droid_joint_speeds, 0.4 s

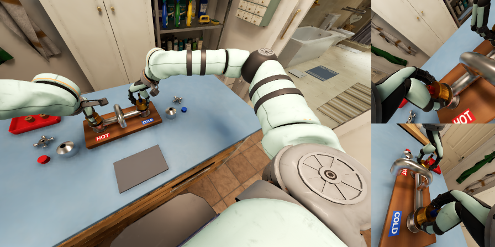R joints 91 59 -77 99 101 -56 27, 559 -95 92, -1 -1 -100, 64 77 -1, 35, tips 12 15 104, 20 63 105, 5 63 105. L joints 112 49 -102 105 86 -76 116, 559 86 90, -1 1 -100, -100 -9 1, 35, tips 13 -15 104, 20 -63 105, 5 -62 105. Torso joints 213. Base. Camera 148 -41 467, 49 -36 -79, -49 -87 8

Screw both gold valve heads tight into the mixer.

[0.41, -0.23, -0.41, 0.30, -0.68, -1.08, 3.17, 0.75, 0.000, 0.000, 0.000, 0.000, 0.000, 0.000, 0.000, 0.000, 0.000, -0.38, 0.36, 0.34, -0.18, 0.49, 1.19, -3.14, 0.75, 0.000, 0.000, 0.000, 0.000, 0.000, 0.000, 0.000, 0.000, 0.000, -0.003, 0.000, 0.000, 0.000]
